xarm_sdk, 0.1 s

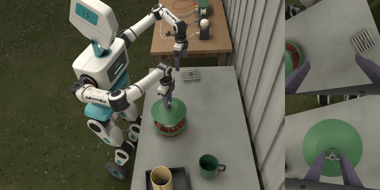R 456 -21 996, 0 0 -100, 6 100 0, 41. L 437 279 1059, 0 0 -100, 0 100 0, 128. Base. Camera 854 -876 2049, -39 59 -71, 90 42 -14
right.set_servo_cartesian([456.3, -21.1, 995.9, 179.9, 0.1, 176.3])
right.set_gripper_position(271)
left.set_servo_cartesian([436.7, 278.7, 1058.8, 179.9, -0.2, -180.0])
left.set_gripper_position(849)
base.move(0.0, 0.0, 0.0)

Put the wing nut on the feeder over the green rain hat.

right.set_servo_cartesian([456.2, -20.9, 993.1, 179.9, 0.1, 176.3])
right.set_gripper_position(198)
left.set_servo_cartesian([436.7, 278.7, 1058.9, 179.9, -0.2, -180.0])
left.set_gripper_position(850)
